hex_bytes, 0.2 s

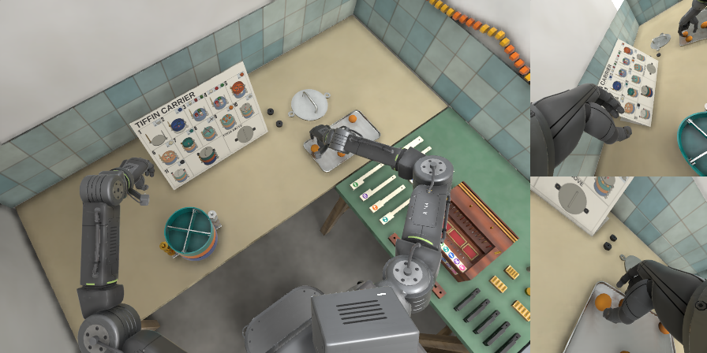R 187 1166 600, 0 100 1, -44 -1 90, 28, tips 13 11 104, 13 68 105, 5 36 62, -8 34 55, -18 33 50. L -316 894 350, 0 100 0, -19 0 -98, 24, tips 13 -21 104, 17 -57 105, 4 -58 105, -10 -58 102, -23 -60 92. Base. Camera 2026, 0 93 37, 100 0 0

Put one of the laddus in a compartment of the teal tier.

80D800868800800800A4E800800800800800800800800800800800800800800800800800800800800800B2B800800800800800800800800800800800800800800800800800800
